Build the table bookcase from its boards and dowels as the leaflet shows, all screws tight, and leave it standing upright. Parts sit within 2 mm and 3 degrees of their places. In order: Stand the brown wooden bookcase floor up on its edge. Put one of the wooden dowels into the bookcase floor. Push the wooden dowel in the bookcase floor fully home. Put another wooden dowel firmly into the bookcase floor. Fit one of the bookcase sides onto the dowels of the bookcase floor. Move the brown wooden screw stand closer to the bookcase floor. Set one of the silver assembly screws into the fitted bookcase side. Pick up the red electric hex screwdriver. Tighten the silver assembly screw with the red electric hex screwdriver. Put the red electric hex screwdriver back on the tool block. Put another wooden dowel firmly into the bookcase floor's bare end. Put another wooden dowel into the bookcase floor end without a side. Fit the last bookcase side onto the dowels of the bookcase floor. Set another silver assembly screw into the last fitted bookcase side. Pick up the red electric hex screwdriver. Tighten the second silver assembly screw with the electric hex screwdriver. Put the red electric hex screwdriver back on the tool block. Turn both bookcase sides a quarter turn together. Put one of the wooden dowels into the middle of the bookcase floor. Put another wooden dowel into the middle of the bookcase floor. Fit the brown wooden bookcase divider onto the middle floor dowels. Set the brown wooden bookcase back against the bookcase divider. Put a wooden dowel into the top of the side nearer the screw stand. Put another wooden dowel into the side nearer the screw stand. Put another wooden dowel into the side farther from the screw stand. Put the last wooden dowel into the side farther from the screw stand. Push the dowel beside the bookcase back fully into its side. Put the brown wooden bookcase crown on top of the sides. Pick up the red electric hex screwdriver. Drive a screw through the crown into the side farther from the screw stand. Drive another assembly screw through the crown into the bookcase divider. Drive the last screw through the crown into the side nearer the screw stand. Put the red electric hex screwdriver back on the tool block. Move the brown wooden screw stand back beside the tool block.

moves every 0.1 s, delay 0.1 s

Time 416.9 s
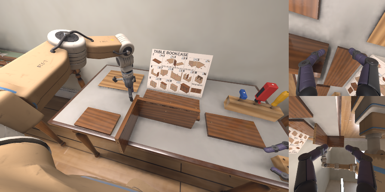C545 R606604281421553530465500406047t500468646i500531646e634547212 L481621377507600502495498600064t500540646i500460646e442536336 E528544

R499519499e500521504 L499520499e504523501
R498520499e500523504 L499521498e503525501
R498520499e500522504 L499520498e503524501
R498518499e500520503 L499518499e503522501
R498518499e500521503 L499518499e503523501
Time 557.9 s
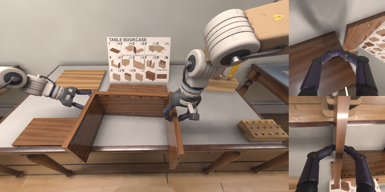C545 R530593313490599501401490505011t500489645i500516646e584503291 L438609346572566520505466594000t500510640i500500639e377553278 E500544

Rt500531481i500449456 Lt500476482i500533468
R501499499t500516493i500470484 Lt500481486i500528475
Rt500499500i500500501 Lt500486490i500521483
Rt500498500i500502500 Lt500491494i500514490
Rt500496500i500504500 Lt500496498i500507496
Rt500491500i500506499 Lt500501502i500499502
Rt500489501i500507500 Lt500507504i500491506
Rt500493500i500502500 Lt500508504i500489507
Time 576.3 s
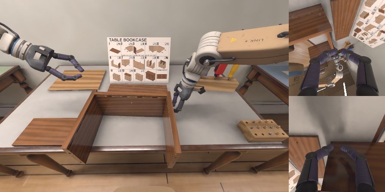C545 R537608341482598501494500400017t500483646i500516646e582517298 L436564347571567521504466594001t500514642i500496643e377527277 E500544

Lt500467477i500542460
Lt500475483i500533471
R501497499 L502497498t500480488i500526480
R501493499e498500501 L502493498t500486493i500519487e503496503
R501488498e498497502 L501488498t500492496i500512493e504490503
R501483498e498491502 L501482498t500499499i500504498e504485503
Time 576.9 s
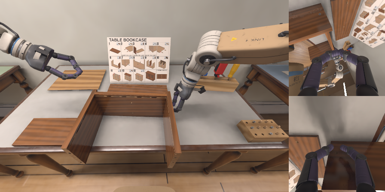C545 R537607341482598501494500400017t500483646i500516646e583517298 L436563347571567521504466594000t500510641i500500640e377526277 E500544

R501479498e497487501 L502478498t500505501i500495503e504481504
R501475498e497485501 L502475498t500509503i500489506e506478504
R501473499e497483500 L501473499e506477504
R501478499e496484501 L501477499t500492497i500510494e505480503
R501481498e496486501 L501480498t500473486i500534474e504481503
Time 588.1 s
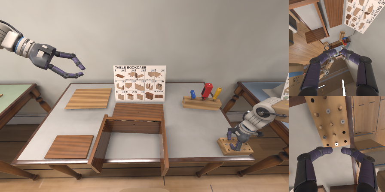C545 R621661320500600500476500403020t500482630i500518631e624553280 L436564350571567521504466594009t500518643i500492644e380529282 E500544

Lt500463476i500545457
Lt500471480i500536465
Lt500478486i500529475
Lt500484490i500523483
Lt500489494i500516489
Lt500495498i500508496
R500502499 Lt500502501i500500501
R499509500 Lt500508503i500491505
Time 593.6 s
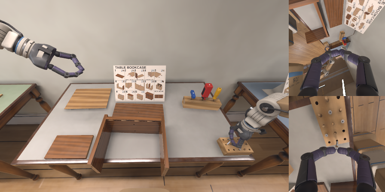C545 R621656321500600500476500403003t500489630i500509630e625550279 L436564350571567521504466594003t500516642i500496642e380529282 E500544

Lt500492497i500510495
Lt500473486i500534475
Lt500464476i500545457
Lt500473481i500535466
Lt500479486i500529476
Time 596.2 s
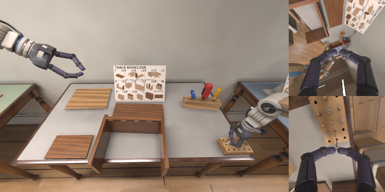C545 R620654321498600500471500404003t500489630i500509630e626549278 L436563350571567521504466594000t500511641i500500641e380529282 E500544

R491489502501509504500 Lt500473481i500535466
R489487503501512506500 Lt500479487i500529476
R487485503500514508500 Lt500485491i500522484
R485484503500515508500 Lt500491495i500515490
R485483503500517508500 Lt500497498i500507496
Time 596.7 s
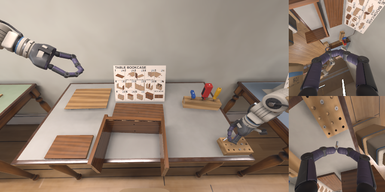C545 R613648323487599503450496413003t500489630i500509630e628548275 L436563350571567521504466594000t500510640i500500640e380529282 E500544

R484482504499517509500 Lt500503501i500499501
R484482504498517510500 Lt500509504i500490506
R484481504498517510500 Li500489506
R483481504498517510500 Lt500501501i500497502
R483481504497516510500e500495498 Lt500481491i500524484
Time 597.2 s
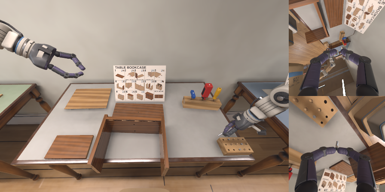C545 R604639326472596507427483433003t500489630i500509630e631546272 L436564350571567521504466594011t500519644i500491645e380529282 E500544

R484482504496516510500 Lt500467480i500542463
R483482504495516510500 Lt500468479i500540462
R483483503495515510500 Lt500475485i500533472
R483482504495516511500 Lt500481489i500527480
R484482504495515511500 Lt500487493i500520487
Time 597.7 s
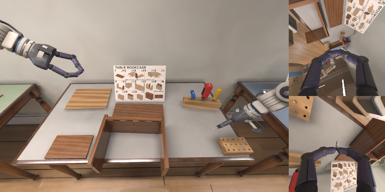C545 R595630329457590510416464460003t500489630i500509630e632545271 L436564350571567521504466594000t500510640i500500640e380529282 E500544

R484481504494514511500 Lt500493496i500513492
R484481504493514511500 Lt500499499i500504498
R483481504492515511500 Lt500505502i500495503
R483482504492514511500 Lt500509503i500489505
R483482504492513511500 Li500490505
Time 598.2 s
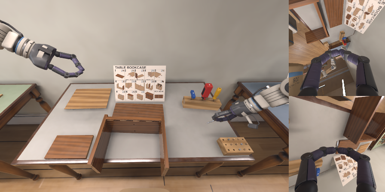C545 R586620332443581512418444489003t500489630i500509630e632545270 L436564350571567521504466594003t500515642i500496643e380529282 E500544

R483482504491513511500 Lt500492497i500510494
R483482504490513511500 Lt500474486i500534475
R483482504490512511500 Lt500464476i500545457
R483481504490512512500 Lt500473481i500535467
R483481504490511512500 Lt500479487i500529477
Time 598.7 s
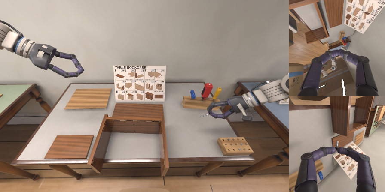C545 R577611335431571513431430519003t500489630i500509630e632547271 L436564350571567521504466594000t500510640i500500639e380529282 E500544

R483482504489511512500 Lt500485491i500522484
R483482504488511512500 Lt500491495i500515491
R484482504488510511500 Lt500497498i500507496
R483481504488509511500 Lt500503501i500498502
R483482504488508511500 Lt500508504i500489506
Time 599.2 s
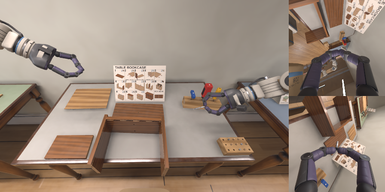C545 R568601338420558513453425546003t500489630i500509630e630549272 L436564350571567521504466594000t500513641i500500640e380529282 E500544

R482482504487508512500 Lt500508504i500489506
R482482504487508512500 Lt500501501i500497502
R482481504486508512500 Lt500481491i500524484
R483481504486507511500 Lt500466480i500542464
R483482504486506511500 Lt500468479i500540462
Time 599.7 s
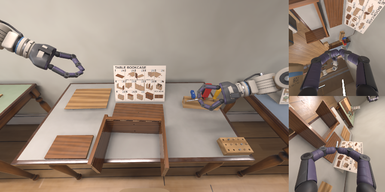C545 R558591341411544512477433570003t500489630i500509630e628552275 L436564350571567521504466594000t500510640i500500640e380529282 E500544

R482482504485506512500 Lt500475484i500533472
R483481504485505512500e493504508 Lt500481489i500527480
R483482504485504511500e491504508 Lt500487493i500520487
R483481504486504511500 Lt500493496i500512493
R481481504485504511500 Lt500499499i500504498
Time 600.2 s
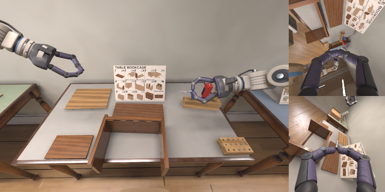C545 R549582344404528510496452588003t500489630i500509630e625556278 L436564350571567521504466594000t500510641i500500640e380529282 E500544

R482481504484503511500 Lt500505502i500495503
R482482504484502511500 Lt500509503i500489505
R482482505484501511500 Li500490505
R482482505485501511500 Lt500492497i500510495
R483482504485500511500 Lt500474486i500534475
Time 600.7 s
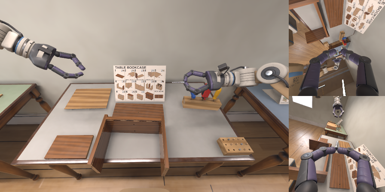C545 R539572347401511507505481598003t500489630i500509630e618561283 L436564350571567521504466594008t500517643i500493644e380529282 E500544

R485483503486500509500 Lt500464476i500545457
R487485502488500508500 Lt500473481i500535466
R491490501492500506500 Lt500479486i500529476
R495494499496500503500 Lt500485491i500522484
Lt500491495i500515490
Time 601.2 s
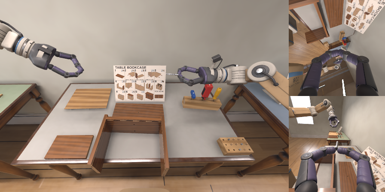C545 R533566349400501506506500600003t500489630i500509630e613563286 L436564350571567521504466594000t500510640i500500640e380529282 E500544

Lt500497498i500507496
Lt500503501i500498501
Lt500509504i500490506
Li500489506
Lt500501501i500497502
Lt500481491i500524484
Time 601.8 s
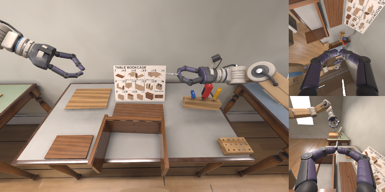C545 R533566349400500506506500600003t500489630i500509630e613564286 L436564350571567521504466594011t500519644i500491645e380529282 E500544

R500498497 Lt500467480i500542464
Lt500468479i500540462
Lt500475484i500533472
Lt500481489i500527480
Lt500487493i500520487
Lt500493496i500512493
Lt500499499i500504498
Lt500505502i500495503
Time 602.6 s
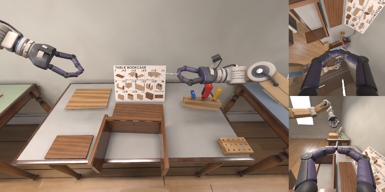C545 R533566349400501506506500600003t500489630i500509630e613564286 L436564350571567521504466594000t500511641i500500640e380529282 E500544

Lt500509503i500489505 B497496503
Li500490505 B490490508
Lt500494498i500508496 B486485512
Lt500475487i500533477 B489488510
Lt500463476i500545457
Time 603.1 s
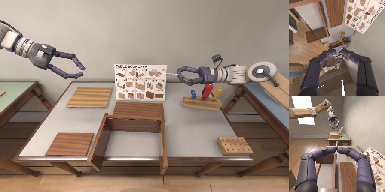C545 R534566348400501506506500600003t500489630i500509630e614564285 L436563350571567522504466594001t500514642i500496642e380529281 E500544

Lt500473482i500535468
Lt500479487i500528477
Lt500485491i500522485
Lt500491495i500514491
Lt500497498i500506497
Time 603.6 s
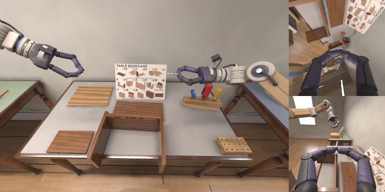C545 R533566349400501506506500600003t500489630i500509630e614564285 L436564350571567521504466594000t500510640i500500640e380529281 E500544

Lt500503501i500498502
Lt500509504i500489506
Lt500508503i500489505
Lt500499500i500499500
Lt500479490i500526482
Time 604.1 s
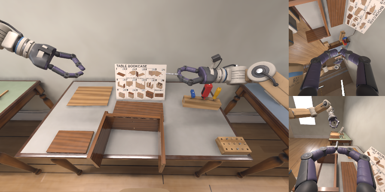C545 R533566349400501506506500600003t500489630i500509630e613564286 L436564350571567521504466594011t500519644i500491645e380529282 E500544

Lt500466479i500543462
Lt500470480i500538464
Lt500477485i500531474
R500502498e497502503 L501502498t500483489i500524482e503503503
R500506498e495508504 L501507498t500489493i500517489e503508503
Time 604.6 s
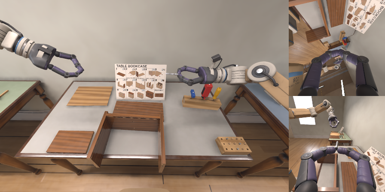C545 R533566349400501506506500600003t500489630i500509630e613564286 L436564350571567522504466594000t500510640i500500639e380529282 E500544

R500511498e495513504 L501512498t500495497i500510495e503513503
R500515498e495517504 L500515498t500501500i500501500e503517504
R500520498t500506496i500492496e495520504 L500520498t500507503i500492505e503521504
R500523498e495521504 L501523498t500508503i500488506e502523503
R500524498e495521504 L501524498i500490505e502523503
